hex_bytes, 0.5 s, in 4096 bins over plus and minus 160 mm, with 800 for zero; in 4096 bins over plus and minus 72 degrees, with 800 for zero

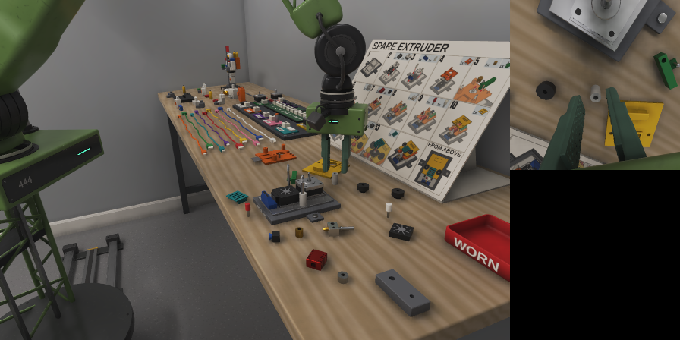R 149 288 659, 0 100 0, -90 0 43, 27. Base. Camera 317, -3 38 92, 100 7 0

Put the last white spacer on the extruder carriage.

7FE8028A7800800800BD6800800800
